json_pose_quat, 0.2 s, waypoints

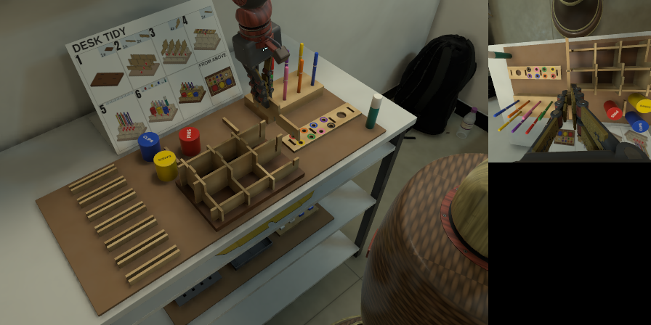R 546 -172 980, -6 -14 -99, 37 92 -15, 5. Base. Camera 182 521 1604, 35 -58 -74, -86 -51 -1
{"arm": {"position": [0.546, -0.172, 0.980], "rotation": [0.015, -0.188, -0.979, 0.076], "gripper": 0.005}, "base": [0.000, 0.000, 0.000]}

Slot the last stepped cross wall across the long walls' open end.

{"arm": {"position": [0.548, -0.172, 0.950], "rotation": [0.021, -0.187, -0.979, 0.075], "gripper": 0.000}}
